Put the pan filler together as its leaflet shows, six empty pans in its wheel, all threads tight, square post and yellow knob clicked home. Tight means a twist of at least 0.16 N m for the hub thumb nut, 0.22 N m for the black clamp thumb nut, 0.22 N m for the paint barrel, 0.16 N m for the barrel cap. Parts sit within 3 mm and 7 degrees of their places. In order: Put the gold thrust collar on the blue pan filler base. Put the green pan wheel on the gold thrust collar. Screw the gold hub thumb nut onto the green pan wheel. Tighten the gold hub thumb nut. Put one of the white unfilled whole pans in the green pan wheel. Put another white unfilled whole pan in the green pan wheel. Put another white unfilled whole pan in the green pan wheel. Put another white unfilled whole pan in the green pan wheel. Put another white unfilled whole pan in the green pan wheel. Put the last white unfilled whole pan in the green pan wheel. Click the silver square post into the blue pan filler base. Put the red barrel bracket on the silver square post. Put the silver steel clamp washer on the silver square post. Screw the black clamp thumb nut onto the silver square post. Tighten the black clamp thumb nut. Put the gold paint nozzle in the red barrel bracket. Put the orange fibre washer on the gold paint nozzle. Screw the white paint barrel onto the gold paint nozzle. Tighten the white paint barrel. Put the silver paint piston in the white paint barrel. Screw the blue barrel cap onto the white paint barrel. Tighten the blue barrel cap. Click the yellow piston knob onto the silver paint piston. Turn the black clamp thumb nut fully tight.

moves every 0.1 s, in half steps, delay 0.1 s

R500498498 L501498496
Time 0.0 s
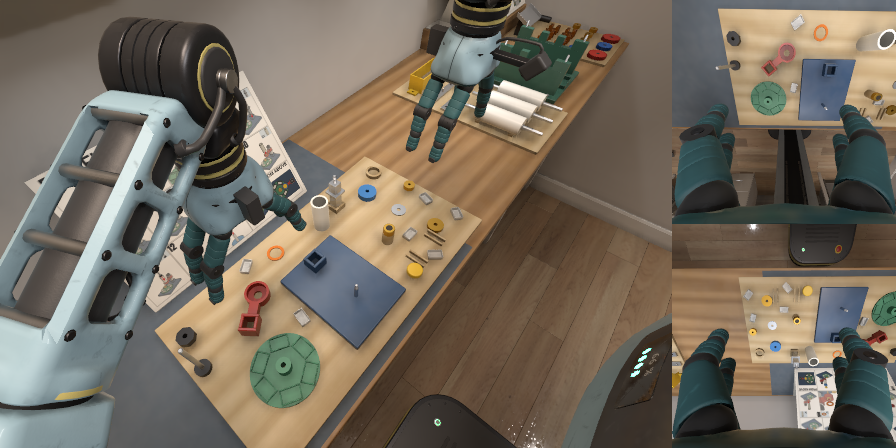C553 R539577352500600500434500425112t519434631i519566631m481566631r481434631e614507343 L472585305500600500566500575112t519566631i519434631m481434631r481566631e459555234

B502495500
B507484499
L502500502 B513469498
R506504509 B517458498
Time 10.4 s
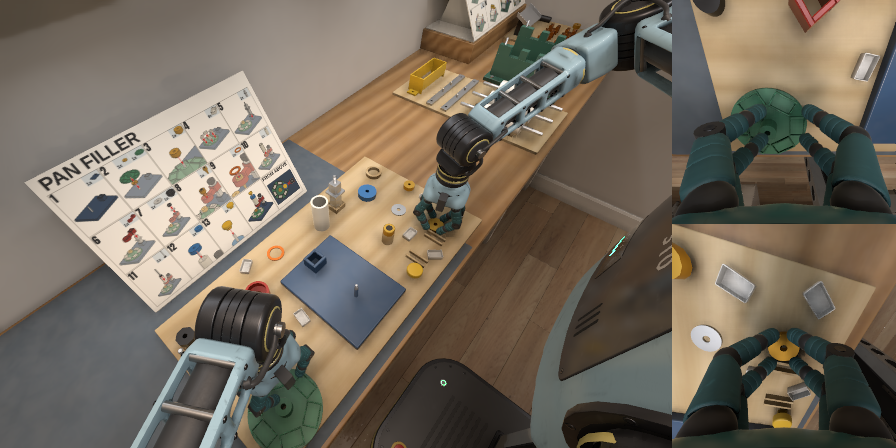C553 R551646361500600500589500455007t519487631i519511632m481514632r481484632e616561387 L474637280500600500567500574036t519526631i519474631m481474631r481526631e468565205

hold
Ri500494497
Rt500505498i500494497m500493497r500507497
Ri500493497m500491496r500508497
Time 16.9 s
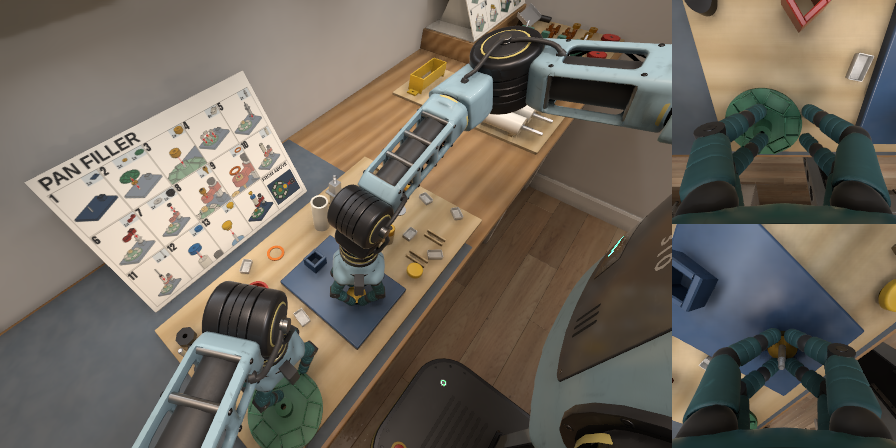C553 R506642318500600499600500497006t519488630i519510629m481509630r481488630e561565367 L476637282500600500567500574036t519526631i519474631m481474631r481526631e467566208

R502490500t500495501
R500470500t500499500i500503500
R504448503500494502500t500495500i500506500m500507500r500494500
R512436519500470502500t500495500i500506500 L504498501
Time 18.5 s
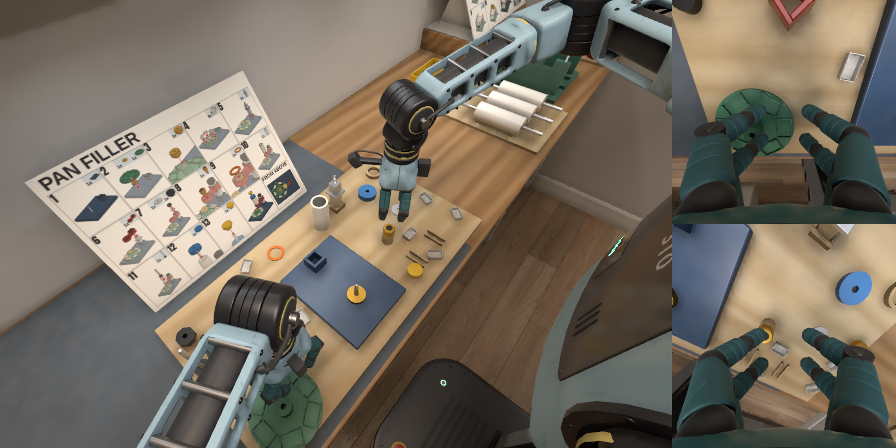C553 R526629361500600500508500600037t519474631i519527631m481527631r481474631e596554387 L478638284500600500567500574036t519526631i519474631m481474631r481526631e467567209

R551498607500396500500
R551500607502396500500
R550502604502398500500
R544518593502398500500e535500499
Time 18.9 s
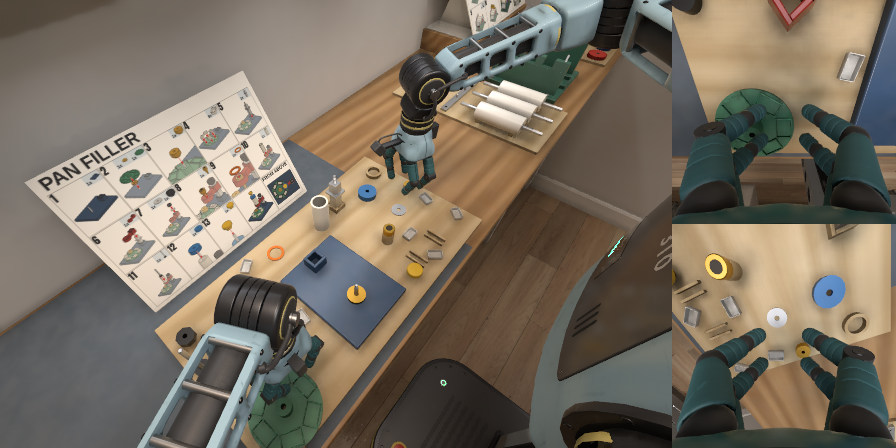C553 R535629380500600499448501585037t519474631i519527631m481527631r481474631e609553388 L478638284500600500567500574036t519526631i519474631m481474631r481526631e467567209

R537534577502406498500
R525550548502434498500
R512554523502466498500
R503538505
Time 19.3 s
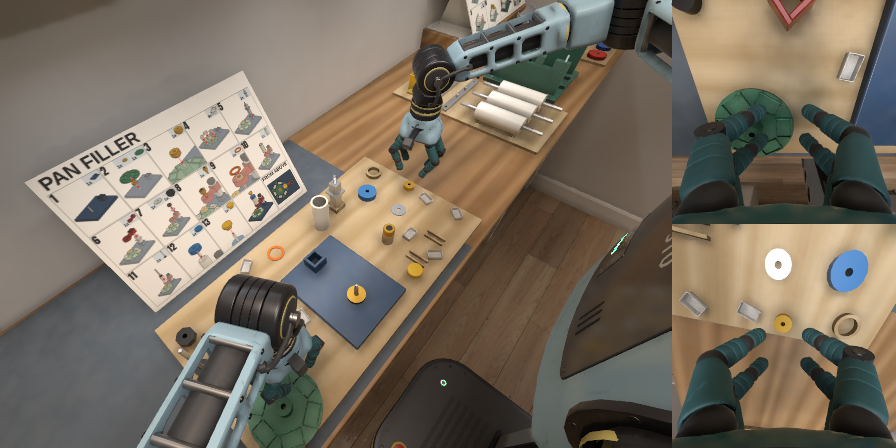C553 R542634394500600499411500545037t519474631i519527631m481527631r481474631e614554388 L478638284500600500567500574036t519526631i519474631m481474631r481526631e467567210

hold
hold
hold
hold
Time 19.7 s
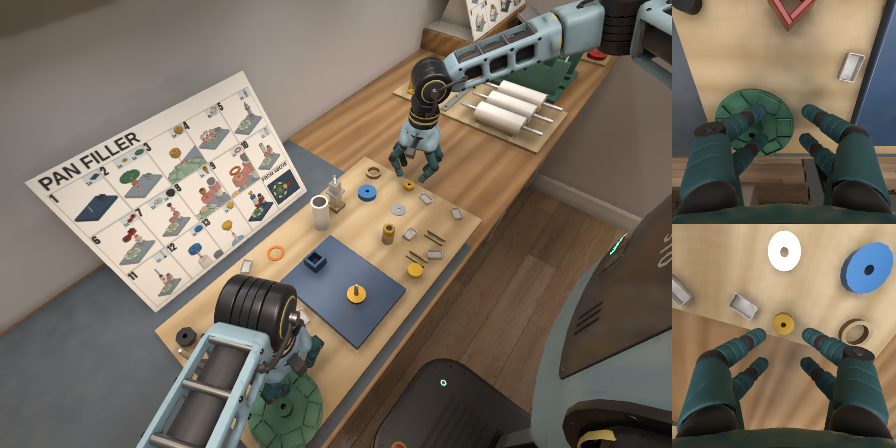C553 R542639395501600500409501540037t519474631i519527631m481527631r481474631e613555388 L478638284500600500567500574036t519526631i519474631m481474631r481526631e467567210

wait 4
R500498498
hold
hold
L501486484
L503476466
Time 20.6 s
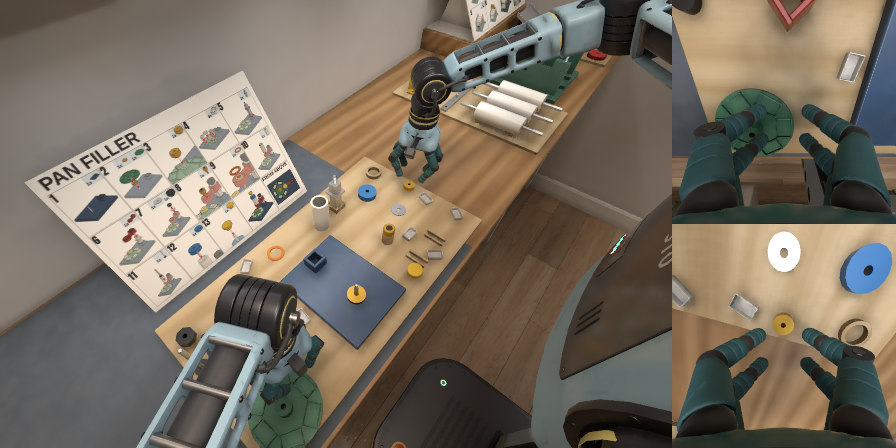C553 R542639395500600500409500541037t519474631i519527631m481527631r481474631e613555388 L478638284500600500567500574036t519526631i519474631m481474631r481526631e467567210

L507476438
L511490419
L510510422
L506522442
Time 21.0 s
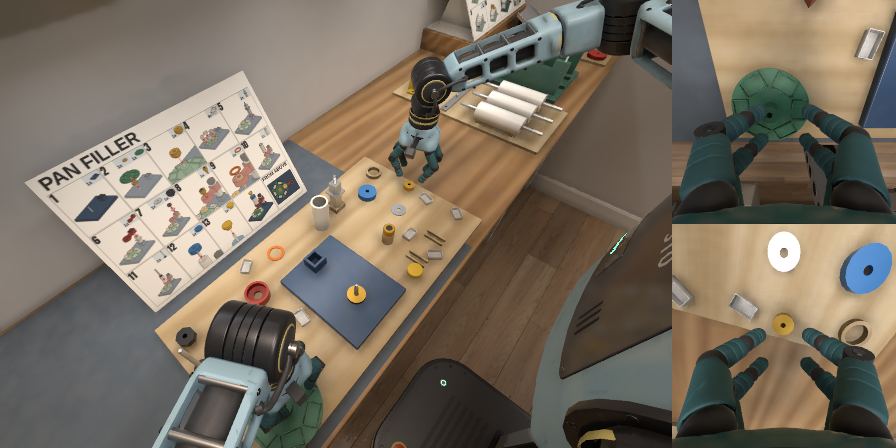C553 R542639395500600500409500541037t519474631i519527631m481527631r481474631e613555388 L478635275500600501567500574036t519526631i519474631m481474631r481526631e470563201

R500500498 L505522468
hold
hold
hold
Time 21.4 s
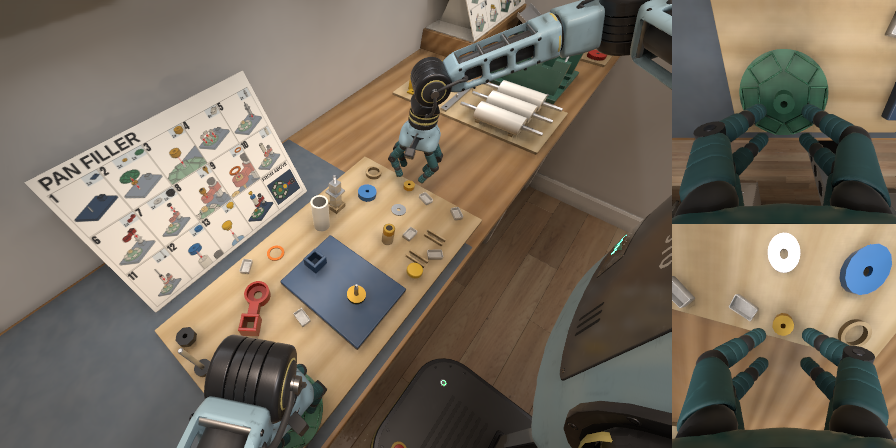C553 R542639395501600500409500541037t519474631i519527631m481527631r481474631e612555388 L479638268500600500567500574036t519526631i519474631m481474631r481526631e473561194

hold
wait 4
L500506498
L501516496
L503528496
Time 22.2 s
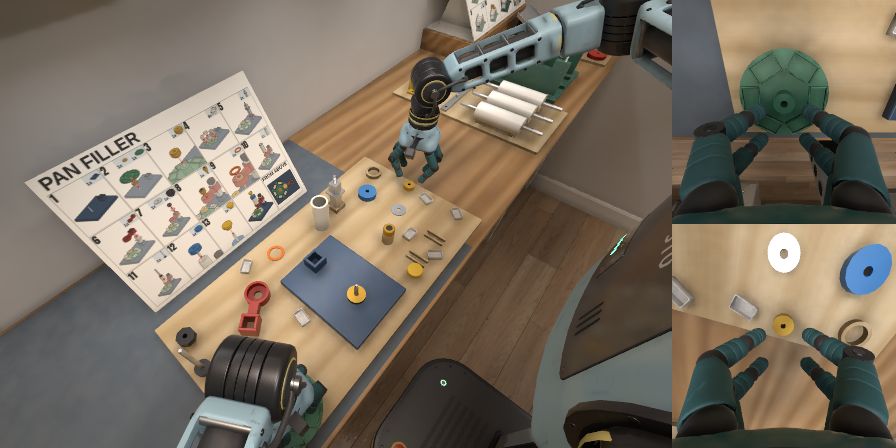C553 R542639395500600500409500541037t519474631i519527631m481527631r481474631e612555388 L479638268500600500567500574036t519526631i519474631m481474631r481526631e473561195

L502532498
L502528500
L502522498t500494500i500505500m500505500r500495500
hold
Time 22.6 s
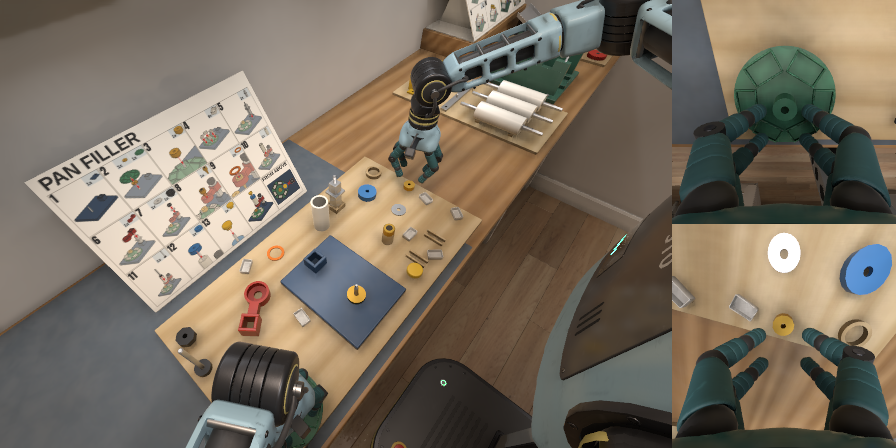C553 R542639395500600500409500541037t519474631i519527631m481527631r481474631e612555388 L479644267500600500567500574036t519526631i519474631m481474631r481526631e472563196

Lt500494500r500495500
L500500498t500494500i500505500m500505500r500495500
Lt500499500i500505500m500505500r500495500
Lr500495500
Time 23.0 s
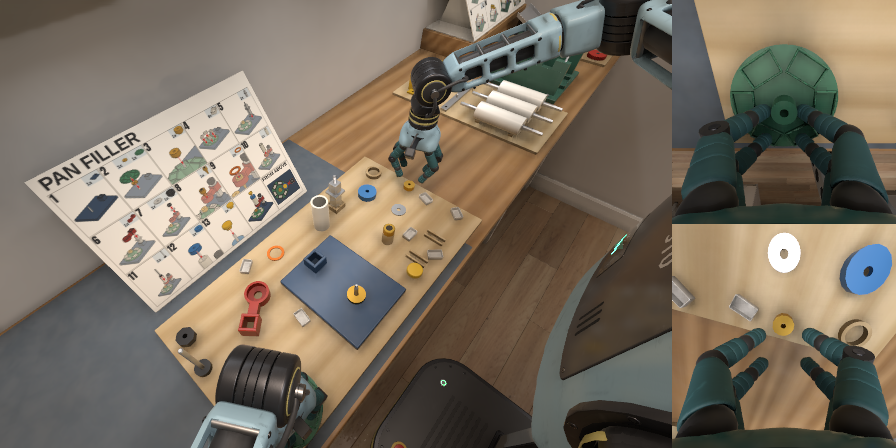C553 R542639395500600500409500541037t519474631i519527631m481527631r481474631e612555388 L479645267500600500567500574024t519519632i519479631m481479631r481520631e472563196

Li500499500m500505500r500495500
Lm500505500r500495500
Lr500495500
Lm500505500r500495500
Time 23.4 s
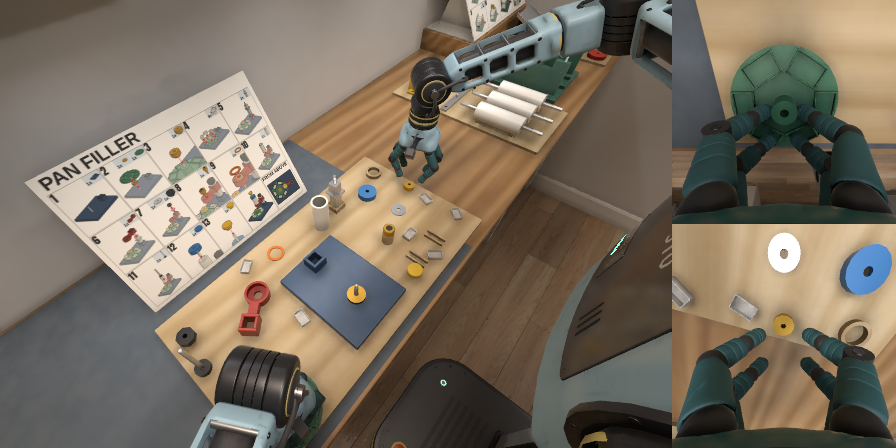C553 R542639395500600500409500541037t519474631i519527631m481527631r481474631e612555388 L479645267500600500567500574025t519520632i519479631m481485631r481515631e472563196

Lm500505500r500495500
Lr500495500
Lm500505500r500495500
Lm500505500r500499500
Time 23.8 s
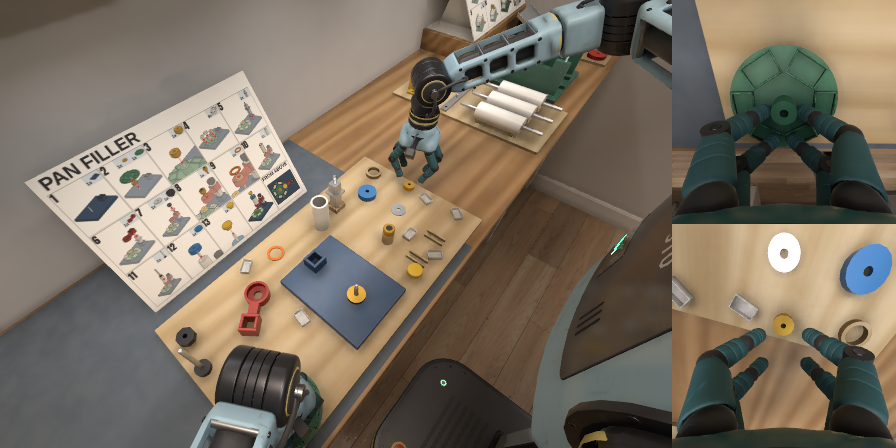C553 R542639395500600500409500541037t519474631i519527631m481527631r481474631e612555388 L479645267500600500567500574025t519520632i519479631m481490631r481509631e472563196

Lm500505500
Lt500495498i500506498m500505497r500494497
Lt500492497i500511497m500508495r500489495
Lt500493498
Lt500493498i500510497m500511495r500488495
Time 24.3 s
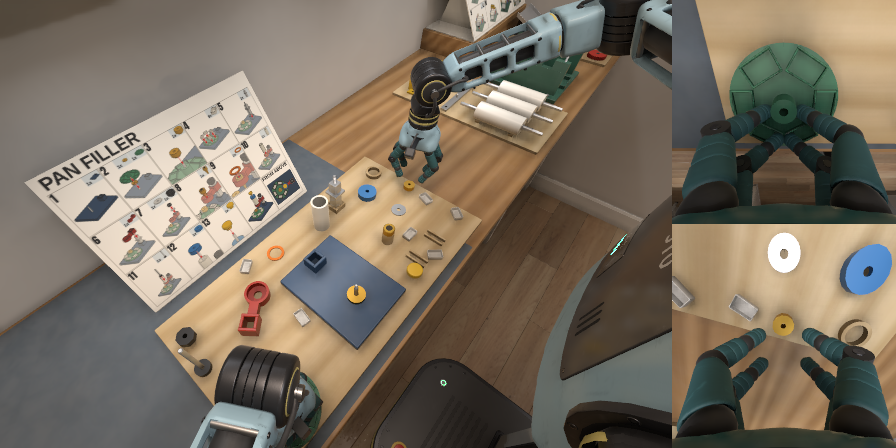C553 R542639395500600500409500541037t519474631i519527631m481527631r481474631e612555388 L479645267500600500567500574021t519518631i519481631m481492631r481507631e472563196

Lt500492498i500512496m500514494r500487494
Li500513495m500515493r500486493
hold
Lt500492497
Li500513496
hold
L502492498
L502482500
L504464503500506500500
L507446508500514500500
